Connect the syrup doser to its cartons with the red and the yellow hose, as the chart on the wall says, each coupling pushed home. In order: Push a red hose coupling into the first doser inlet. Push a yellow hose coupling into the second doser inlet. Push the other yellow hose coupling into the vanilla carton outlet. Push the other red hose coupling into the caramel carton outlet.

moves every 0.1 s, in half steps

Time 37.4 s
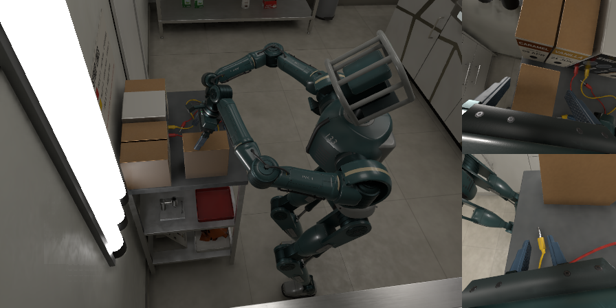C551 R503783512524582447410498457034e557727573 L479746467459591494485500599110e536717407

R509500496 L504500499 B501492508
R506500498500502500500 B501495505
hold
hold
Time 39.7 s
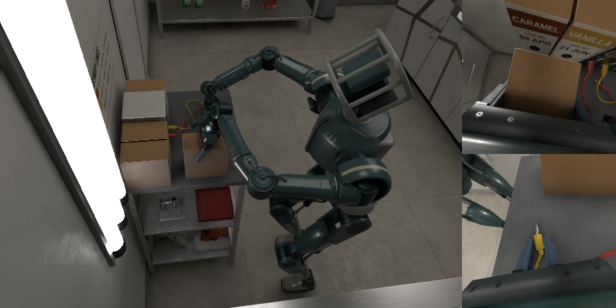C551 R503794511526581448411499455016e554731573 L480766467459591493485501599095e536727405

L500500500500500500490
L500500500500500500490
L500500500500500500490
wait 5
R500484500500502500500 L500496513500504500500
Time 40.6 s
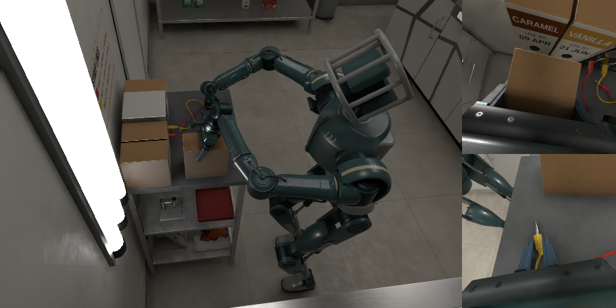C551 R503794511526581448411499455014e554731573 L480766467459591493485501599095e536727405

R500466500501504502500 L498490524500508500500
R503454500504514502500 L498490534500512500500
R505450504506524501500 L502490539501512502500
R507448502506532501500 L504490538501510502500
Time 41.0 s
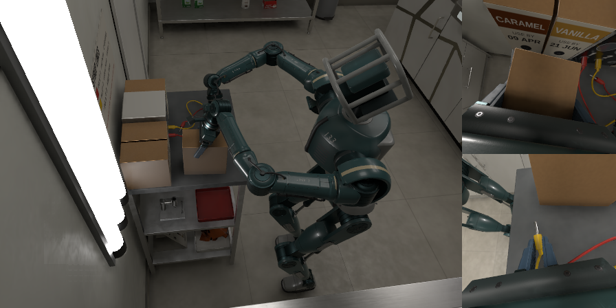C551 R503783511518583448405499467014e557728576 L479766472459591496493501600095e536727408

R510450500507536502500 L504490538501510502500
R511454502508536501500 L502490539501510502500
R513460500508536501500e530476520 L502490539501510502500
R516466501508536501500e533476520 L502494526
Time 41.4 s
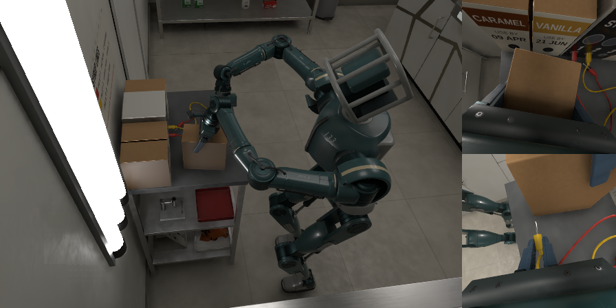C551 R506774511502587450400499495014e565722582 L479766479459591500501501600095e536726413

R517472502507536500500 L504498509
R518476501509536498500 L504500502
R518478501510536497500
R520482500510536497500 L504500502500500500500
